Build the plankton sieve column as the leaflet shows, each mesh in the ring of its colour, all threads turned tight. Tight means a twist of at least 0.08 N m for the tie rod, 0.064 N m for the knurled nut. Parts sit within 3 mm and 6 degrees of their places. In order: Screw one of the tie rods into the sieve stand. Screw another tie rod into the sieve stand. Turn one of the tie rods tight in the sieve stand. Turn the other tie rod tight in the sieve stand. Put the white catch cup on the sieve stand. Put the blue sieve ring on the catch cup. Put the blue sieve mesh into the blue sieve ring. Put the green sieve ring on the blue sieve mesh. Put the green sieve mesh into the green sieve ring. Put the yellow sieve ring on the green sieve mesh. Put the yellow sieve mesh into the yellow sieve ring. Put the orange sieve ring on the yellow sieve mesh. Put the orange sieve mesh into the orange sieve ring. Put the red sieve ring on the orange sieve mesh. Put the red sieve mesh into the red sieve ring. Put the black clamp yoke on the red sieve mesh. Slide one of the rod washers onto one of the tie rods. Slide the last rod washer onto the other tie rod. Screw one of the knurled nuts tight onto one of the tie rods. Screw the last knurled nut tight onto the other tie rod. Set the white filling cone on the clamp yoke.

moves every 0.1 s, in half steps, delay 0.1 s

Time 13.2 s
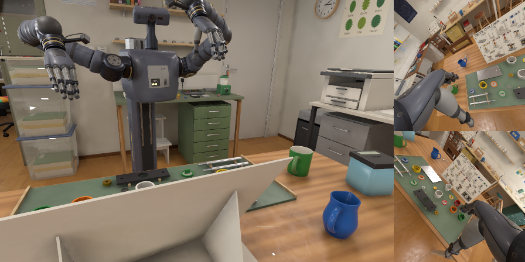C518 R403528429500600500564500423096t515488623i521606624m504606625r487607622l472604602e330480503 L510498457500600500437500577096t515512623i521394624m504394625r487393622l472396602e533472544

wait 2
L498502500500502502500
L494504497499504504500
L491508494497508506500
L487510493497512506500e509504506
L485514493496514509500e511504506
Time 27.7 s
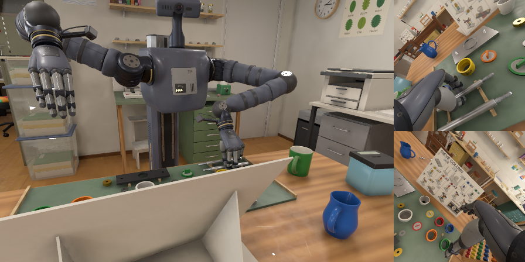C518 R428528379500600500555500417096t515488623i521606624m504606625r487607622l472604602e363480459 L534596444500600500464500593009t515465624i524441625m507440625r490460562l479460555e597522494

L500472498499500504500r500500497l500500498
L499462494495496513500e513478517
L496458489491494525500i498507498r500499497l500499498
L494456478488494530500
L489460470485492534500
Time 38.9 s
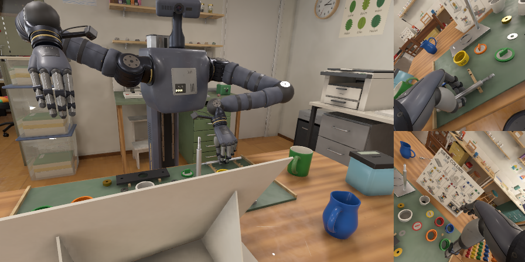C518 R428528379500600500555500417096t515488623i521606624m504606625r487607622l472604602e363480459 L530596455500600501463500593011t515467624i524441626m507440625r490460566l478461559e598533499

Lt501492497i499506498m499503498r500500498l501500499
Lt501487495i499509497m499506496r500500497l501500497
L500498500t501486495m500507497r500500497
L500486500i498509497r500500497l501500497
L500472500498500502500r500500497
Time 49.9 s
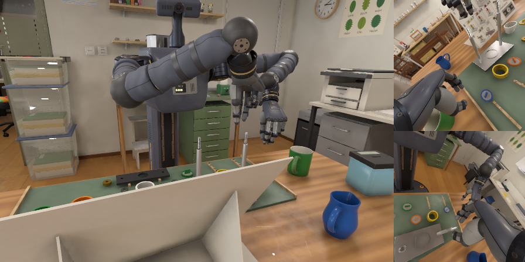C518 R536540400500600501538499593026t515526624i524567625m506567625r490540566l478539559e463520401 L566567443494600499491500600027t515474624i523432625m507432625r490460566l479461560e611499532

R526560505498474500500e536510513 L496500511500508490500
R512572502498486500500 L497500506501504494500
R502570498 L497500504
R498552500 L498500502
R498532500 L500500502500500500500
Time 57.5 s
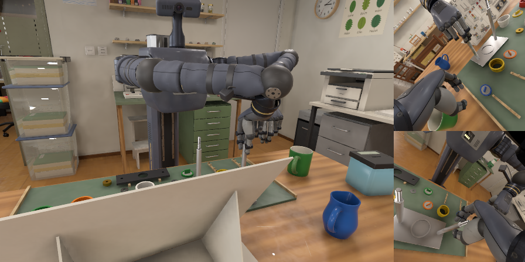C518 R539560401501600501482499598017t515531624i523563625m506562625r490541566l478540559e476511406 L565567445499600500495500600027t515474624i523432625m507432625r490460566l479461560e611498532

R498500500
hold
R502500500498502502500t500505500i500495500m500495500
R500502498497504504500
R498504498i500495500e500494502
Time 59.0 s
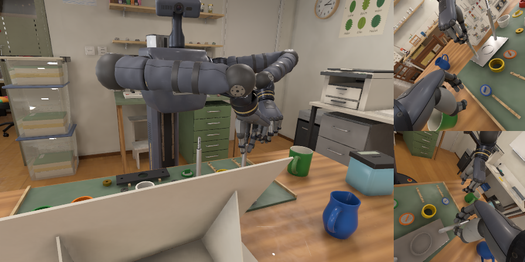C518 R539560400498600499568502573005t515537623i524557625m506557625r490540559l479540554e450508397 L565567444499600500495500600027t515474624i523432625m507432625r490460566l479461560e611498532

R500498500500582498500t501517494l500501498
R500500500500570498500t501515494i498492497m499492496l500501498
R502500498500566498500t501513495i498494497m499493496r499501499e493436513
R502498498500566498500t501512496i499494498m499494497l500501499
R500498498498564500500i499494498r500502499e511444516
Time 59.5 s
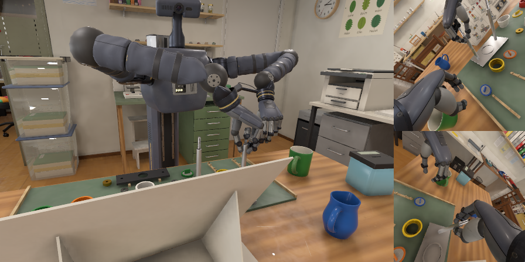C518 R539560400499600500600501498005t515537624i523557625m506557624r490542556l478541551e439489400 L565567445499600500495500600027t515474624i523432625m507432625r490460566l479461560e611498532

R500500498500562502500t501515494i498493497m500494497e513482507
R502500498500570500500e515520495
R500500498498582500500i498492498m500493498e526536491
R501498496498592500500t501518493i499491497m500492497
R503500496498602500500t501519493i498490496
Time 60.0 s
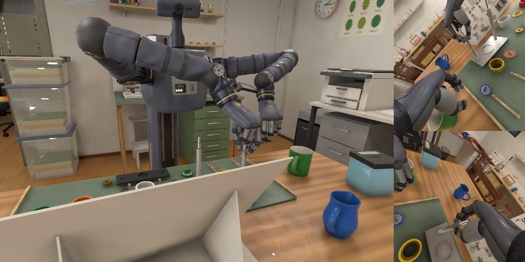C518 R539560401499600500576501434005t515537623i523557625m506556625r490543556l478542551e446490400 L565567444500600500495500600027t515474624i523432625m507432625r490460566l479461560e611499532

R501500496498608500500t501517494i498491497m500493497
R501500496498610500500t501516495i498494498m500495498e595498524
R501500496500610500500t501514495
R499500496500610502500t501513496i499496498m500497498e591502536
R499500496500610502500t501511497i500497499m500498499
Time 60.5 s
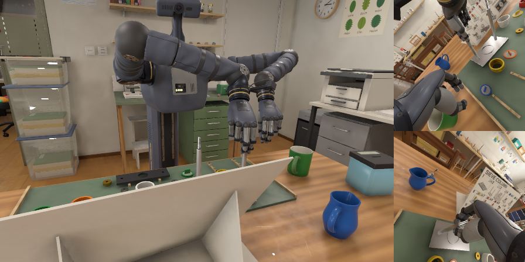C518 R539560400500600500483500401006t514535624i523556625m506556625r490543556l478542551e471491407 L565567445500600500495500600027t515474624i523432625m507432625r490460566l479461560e611498532

R498500498500608502500t501510497i500498499e573522534
R498500498500608500500t503510497i500499500e568514537
R498500498500610500500t503509498e560518536
R498500498500592500500t504509498m500498499
R498500498500548500500t504508498
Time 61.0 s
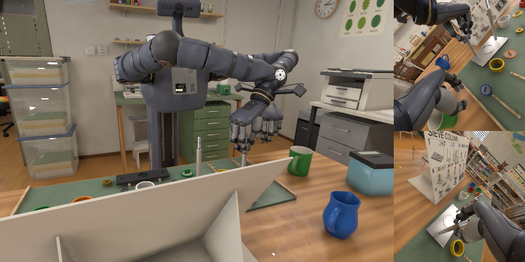C518 R539560400500600499411499455007t513535624i524556625m507557625r490543556l478542551e485495415 L565567445499600500495500600027t515474624i523432625m507432625r490460566l479461560e611498532

R496500497502514500500t504507498i499499499r499500501e504514499
Rt504506498m500498499l501499501
Ri499500500r500499502l501499502
R498500498500496500500t502504499m500499500r500499501l500500501
R498500498500484500500t500501500i501500500m500500501r500500499l500501499
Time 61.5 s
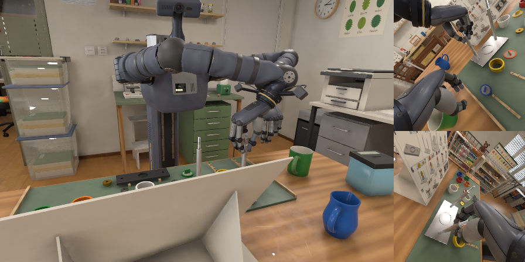C518 R539560400499600499403499474008t513534624i523557625m507557625r490542557l478541552e487498415 L565567445499600500495500600027t515474624i523432625m507432625r490460566l479461560e611498532

R498500498502460500500t500499500i501501500m500501500e488470498
R498500498502426500500t500498500i500502500m500503500r500501499e473450493
R498500500502402500500t500497500i500504500m500504499
R498502502502394502500
R500500502502394500500m500502500
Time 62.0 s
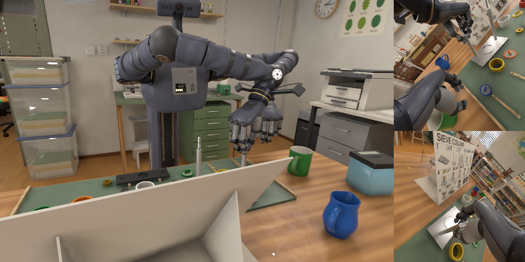C518 R539560400499600499437499423015t513530625i523560625m507560625r490543556l478542551e478488411 L565567445499600500495500600027t515474624i523432625m507432625r490460566l479461560e611498532

R500498500502394500500
R500500500502392500500
R500500502502392500500t501500500m500501500r500499502l500499501e410492471
R498500502502394500500l500498502
R498500500502394500500i500501500m500501500r500498504l500499502e407508476
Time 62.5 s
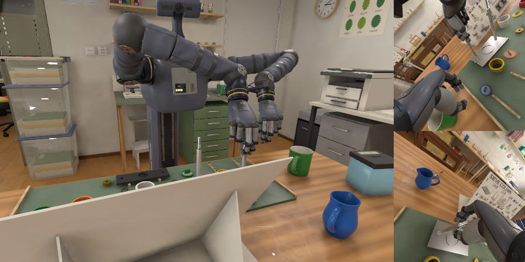C518 R539560400499600499535500406016t513530625i524561625m507562625r490543557l478541551e454486403 L565567444499600500495500600027t515474624i523432625m507432625r490460566l479461560e611499532

R500500500502398500500t501500500r500500504l501499505
R500498498500412498500r500500504l501499505
R500500498502424498500i500501501r500500503e455518491
R500502498504428501500t501501500
R500500498502432500500r500500502l500500502
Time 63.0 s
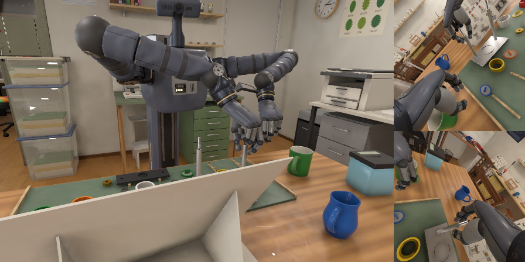C518 R539560400498600499594501466018t515530625i524563625m507563625r490542563l479540557e439490399 L565567444499600500495500600027t515474624i523432625m507432625r490460566l479461560e611498532

R500500498502436498500
R500500498502434498500e492570486
R500500498500426500500r500499501e505596487
R498502498500420500500e528602491
R500502498502412502500r500499501
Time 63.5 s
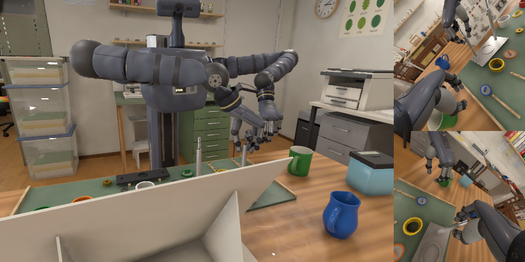C518 R539560400499600499597501525017t515531624i524563626m507563625r490541565l478539559e438505397 L565567445499600500495500600027t515474624i523432625m507432625r490460566l479461560e611498532

R500502500500400502500
R502500502500394500500
R502500502500392500500e612500523
R502498500500416502500
R500498500500460502500e544484514
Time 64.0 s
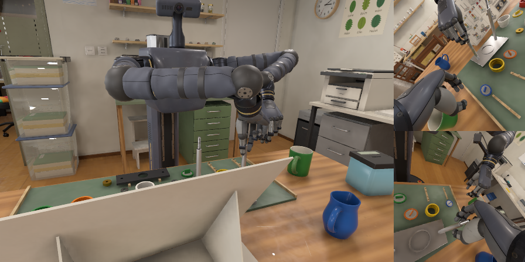C518 R539560400500600500529500596017t515531624i524563626m507563625r490540566l478540559e464515401 L565567444500600500495500600027t515474624i523432625m507432625r490460566l479461560e611498532

hold
hold
hold
Rt500505500i500494500m500495500
R502502500500504500500
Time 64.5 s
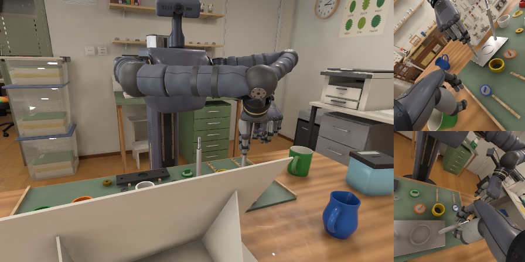C518 R539560400499600500520500598016t515531625i524562626m507563625r490540566l478540559e465514401 L565567444499600500495500600027t515474624i523432625m507432625r490460566l479461560e611498532

Rt500502499i500498499m500499499
R498500500500506500500t500508497i499496498m499497498r500500499
R498500500500514500500t501513496i499493498m499494498r500500497l501500497
R500500500498526500500t502519493i498490496m499491496
R500500500498558500500t503525490i497487495m500488495r500500497
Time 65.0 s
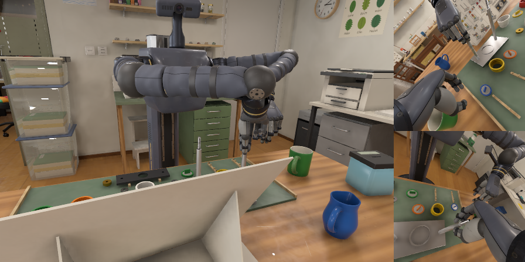C518 R539560400499600500529501596006t515537624i524557625m506558625r490540564l479540557e461514400 L565567444499600500495500600027t515474624i523432625m507432625r490460566l479461560e611499532

R500500500500590500500t503522491i498489495m500490495r500500497l500500498e410498479
R500498500500602498500t503520492i498489496m500492496l500500498
R500498500498602498500t502517494i498491497m500493497r500500497l501501498e414464490 Le500498500
R500498500498592498500t502515495i498493498l501501498e433446498
R500500500500580498500t502513495m499494497r500501497l500501498
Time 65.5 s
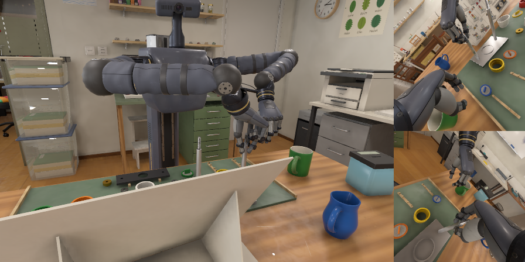C518 R539560400499600499591502542005t515538624i524557625m506557625r490540560l479540554e439507396 L565567444499600500495500600027t515474624i523432625m507432625r490460566l479461560e611498532

R502500500500574498500t501511497i499494498m499495498l500500498
R502500498500570498500t501509497i499495498m500496498l500501498
R502500498500570498500t501509497r499501499e507450507
R502500498500572500500t501508498i499496499m500498499l500501499
R500500498500576500500r500501499e531466508
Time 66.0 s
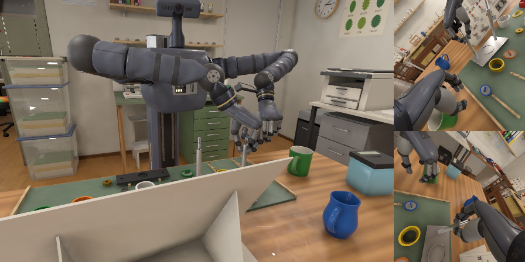C518 R539560400499600499596500474006t515536624i524557625m506557624r490542557l479542551e438495398 L565567445499600500495500600027t515474624i523432625m507432625r490460566l479461560e611498532

R500500498500582500500r500501499
R501500496500590500500t501507498
R503500496500600500500t501506498i499497499m500498499e579488513
R501500496498608500500t501505498m500499499r500500501l500500501
R501500496498610502500t501505498i499498499l500499501e599492527
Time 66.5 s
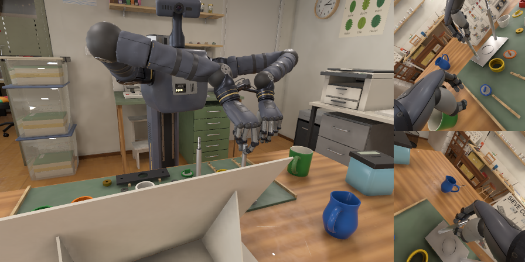C518 R539560401500600500544500410007t515535624i524557625m506557624r490542556l478542551e455491401 L565567445500600500495500600027t515474624i523432625m507432625r490460566l479461560e611498532

R501500496500610502500t501507498r500500502l501499502
R498500498500610502500t502511497i499498499m500499500r500500501
R498502500500608500500t503516495i499496499m500496499l501500500e583522532
R498502500500608502500t504517495r500501499l500501499e576516537
R498502498502610502500t504515495r500501498e573496546
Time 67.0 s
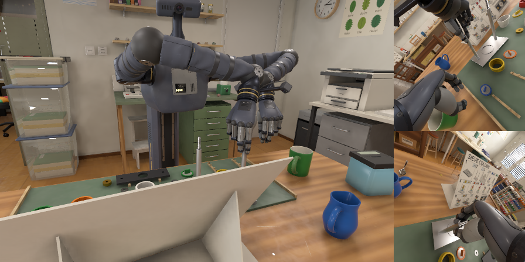C518 R539560400501600499454499411007t514534624i523556625m506556624r490542558l479541553e474493408 L565567445499600500495500600027t515474624i523432625m507432625r490460566l479461560e611498532

R498500498502610500500t504513496i500497499
R498500498500592500500t504511497i500498499m500498499l500500499
R498500498502550500500t504510497
Rt504509498i499499500m500498499e502518498
hold
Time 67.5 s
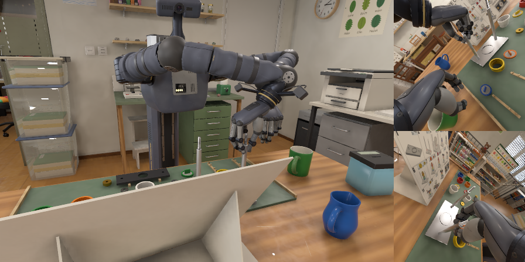C518 R539560400499600499403499476007t514535624i524556625m506557624r490543556l478542551e488498416 L565567445499600500495500600027t515474624i523432625m507432625r490460566l479461560e611498532

Rt504508498
Rt504507498i500499499m500498499
R498502500502496500500t502504499m500499500
R498502500502484500500t500501500i500499500m500499500e496482501
R498500498502460500500t500499500i500501501m500501500e488464500
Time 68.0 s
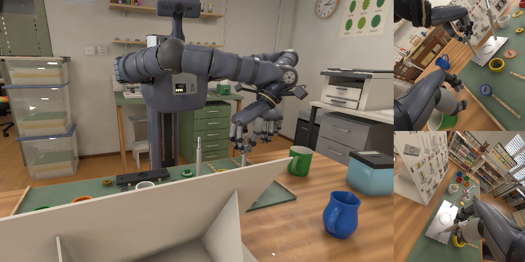C518 R539560400499600499403499474007t514534625i523557625m506557624r490543556l478542551e488499415 L565567445499600500495500600027t515474624i523432625m507432625r490460566l479461560e611498532

R498502500502426500500t500498500i500503500m500503500
R498502500504402501500t500497500i500505500m500504500e453458479
R498500500504394501500t500497500m500504500
R500500502502392500500m500502500
R500500502500392500500t500499499
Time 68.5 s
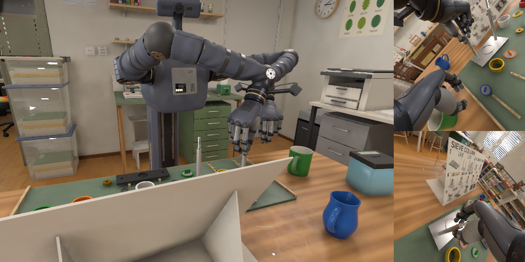C518 R539560400499600499453499412017t514529625i523561626m506561624r490543556l478542551e474487410 L565567444499600500495500600027t515474624i523432625m507432625r490460566l479461560e611498532

R500498502500392500500t500500499i500502500r500499502l500499501
R500498502502394500500t501501500m500501501r500500504l501497503
R500500500502394500500i500501500r500499504l500499504e406502472
R500500500502392500500r500497504l500499503
R498500500502398500500r500498504l500501504e416514482
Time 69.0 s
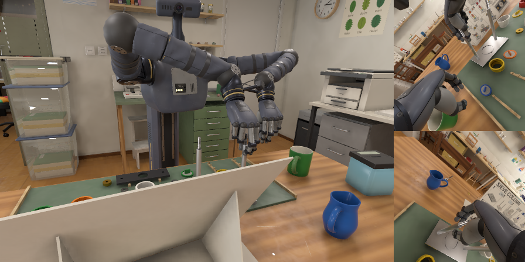C518 R539560400498600499553500415018t515530625i523563626m506562625r490542560l478540554e450487401 L565567444499600500495500600027t515474624i523432625m507432625r490460566l479461560e611498532

R498500500502412498500t500501500r500499505
R500500498502422498500
R500500498502428500500l500500501
R501500496502434498500
R503498496502436498500l500499501
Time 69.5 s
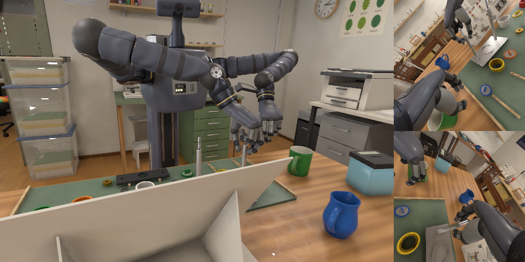C518 R539560400499600499598501479017t515531625i523563626m506563625r490540566l478540558e438492399 L565567445499600500495500600027t515474624i523432625m507432625r490460566l479461560e611498532

R500500498502434500500e496568487
R500500500500426500500e507594487
R500502500500420500500l501500501e528600491
R498502498500412500500
R498502498500400502500
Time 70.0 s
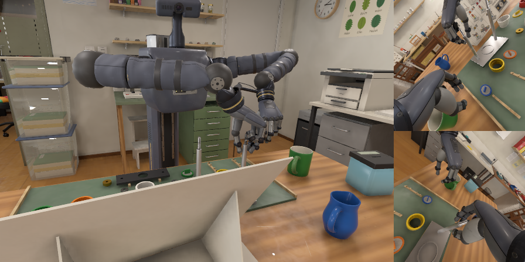C518 R539560400499600499592501539017t515531625i523563626m506563625r490540566l478539559e440510396 L565567444500600500495500600027t515474624i523432625m507432625r490460566l479461560e611498532

R502500500500392502500
R504500503500390500500e609500525
R502500502502416500500l500499500e589486525
R500498500500462502500
R498498500498490502500
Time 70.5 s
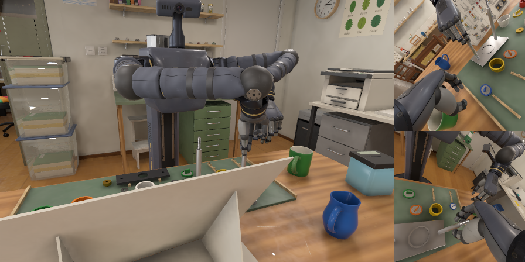C518 R539561400500600501524499597017t515531625i523563626m506563625r490540566l479539560e464515401 L565567444499600500495500600027t515474624i523432625m507432625r490460566l479461560e611498532

hold
hold
R502500500498502502500t500502500i500499500m500499500
R502500500498504500500t501510497i500495498m500495498r500500499l500500499
R500500500500506500500t500504500i500496500m500496500r499500500l500501500
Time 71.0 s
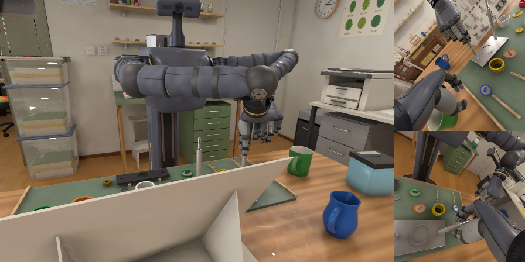C518 R539560400499600499520501598015t515532625i523562626m506562625r490540566l479539560e465514401 L565567444499600500495500600027t515474624i523432625m507432625r490460566l479461560e611498532

R498500500500506500500t501507498i500497499m500497499
R498498500500512500500t502518494i499493498m499493497r500501498l500501498
R500500500500526500500t504528487i498487495m499488494r500500497
R500500500500558500500t503525488i498488495l501500497e438498482 Le500502500
R500498502498590498500t503525489i498488496m500489495r500500497l501501498
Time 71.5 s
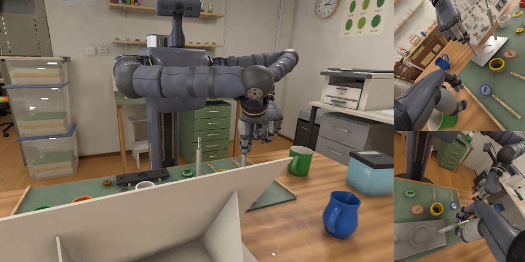C518 R539561400499600499537501593004t515538623i524558624m506557624r490540563l478540557e457514399 L565567444499600500495500600027t515474624i523432625m507432625r490460566l479461560e611498532

R500498502498602498500t502520492i497490497m500491496l501501498e397484483
R500498502500602498500t502517493i498491497m500492496r500500497l500500498e418462491
R502498500500592498500i498492497m500493497r500500497l500500498
R502498500500580498500t502515494i498492497l500500498
R502498500500574498500t502514495i498493497m500494497r500501497l500501498e479452504
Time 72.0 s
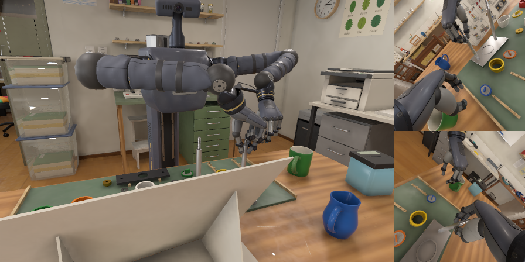C518 R539561400499600499596501528004t515538623i524558625m506557624r490540559l478541554e437506396 L565567445499600500495500600027t515474624i523432625m507432625r490460566l479461560e611498532

R502498498500572498500t502513496i498494498l500501498
R502498498500570498500t502513496m500495498l500501498e504444509
R502500498500570500500t501513496m500496498r500501499
R502500498500576500500t501512496i498495498
R503500496498584500500t501511496r500502499
